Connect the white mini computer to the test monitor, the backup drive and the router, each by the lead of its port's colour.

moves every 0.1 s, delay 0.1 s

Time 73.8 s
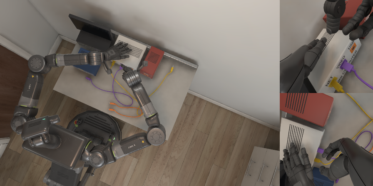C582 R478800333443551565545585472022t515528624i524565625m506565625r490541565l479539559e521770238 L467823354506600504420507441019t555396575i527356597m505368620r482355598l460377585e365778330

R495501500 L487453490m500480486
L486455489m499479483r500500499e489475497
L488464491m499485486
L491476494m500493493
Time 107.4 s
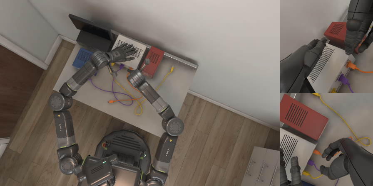C582 R489800326445566552561574472020t515529624i524564625m506564626r490540566l479539560e543772248 L475804345504600504419506441026t556396575i526357597m504354610r482355597l460377585e397776279

hold
Lm500498497
hold
hold
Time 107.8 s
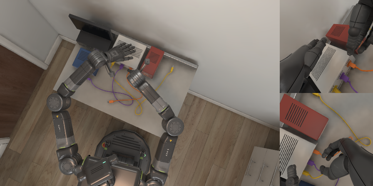C582 R489801326445565552561574472020t515529624i524564625m506564626r490540566l479539560e543772248 L473800344504600503419505441029t555396575i526357597m504347602r482355597l460377585e396774278

hold
hold
R501499498 L502500498
R501499497
hold
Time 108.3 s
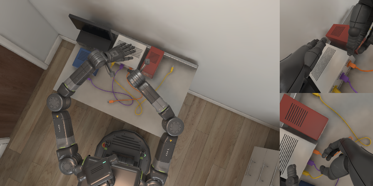C582 R489801326445565552561574472020t515529624i524564625m506564626r490540566l479539560e544772248 L474800344504600503419505441029t555396575i526357597m504347602r482355597l460377585e396774278

L501499499
R500499499
hold
R500497499e498494499 L501496498
R500490498e497488497 L501489497e506503500
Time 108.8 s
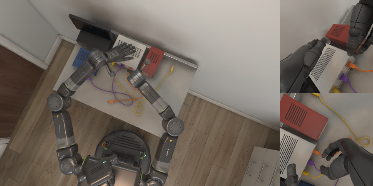C582 R488801326445565552561574472020t515529624i524564625m506564626r490540566l479539560e544771248 L474800344504600503419505441029t555396575i526357597m504347602r482355597l460377585e396774278

R501480497501500499500e495480495 L500480497501500500500e510502499
R500474496e493475494 L500474497e513497497
R500469497e491471493 L500469498e515489496
R501474498e491476495 L501474498e515488496
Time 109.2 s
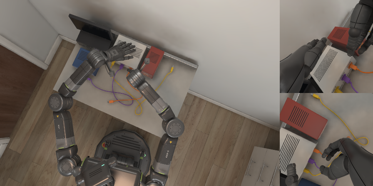C582 R488793325446565552562574472020t515529624i524564625m506564626r490540566l479539560e542761246 L474792343504600504419506441029t555396575i526357597m504347602r482355597l460377585e400772277

R501479500e492480496 L501480499500500500500e512488496
R501481500e493481496 L501481499e511487495
R500480499e493478495 L500480499e510484495
R501477499e493475495 L501477499e512481495
